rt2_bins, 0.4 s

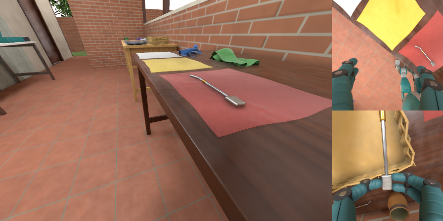R 491 -337 146, 1 0 -100, 77 64 1, 18, tips 0 -19 129, 12 16 130, -12 16 130. L 462 340 226, 0 0 -100, 0 -100 0, 126, tips 0 75 145, 12 -74 147, -12 -74 147. Base. Head 34 34. Camera 166 50 109, 68 47 -56, 57 -82 0

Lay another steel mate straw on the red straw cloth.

0 146 187 128 127 129 181 249 128 128 128 128 128 128 128 128 128 128 128 128 128 128 128 0 128 128 128 128 128 128 128 128 128 128 128 128 128 128
